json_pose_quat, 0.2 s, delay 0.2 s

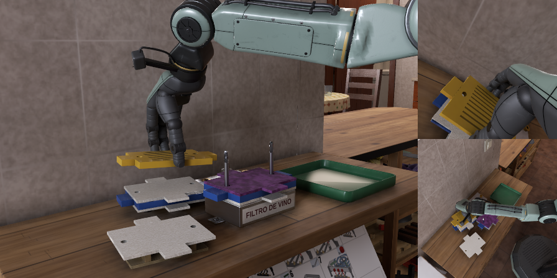R 532 533 112, -1 -1 -100, 98 18 -1, 94, tips 20 1 149, 27 114 150, 5 114 150, -16 109 145. Camera -241 657 286, 95 -25 -19, -26 -96 -3
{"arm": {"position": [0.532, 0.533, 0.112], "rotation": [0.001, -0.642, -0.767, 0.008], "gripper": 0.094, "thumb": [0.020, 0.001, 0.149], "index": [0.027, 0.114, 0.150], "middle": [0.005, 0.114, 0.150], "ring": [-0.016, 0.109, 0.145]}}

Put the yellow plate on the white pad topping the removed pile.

{"arm": {"position": [0.536, 0.540, 0.074], "rotation": [0.001, -0.646, -0.763, -0.001], "gripper": 0.080, "thumb": [0.020, 0.026, 0.149], "index": [0.027, 0.097, 0.151], "middle": [0.005, 0.105, 0.150], "ring": [-0.016, 0.108, 0.145]}}
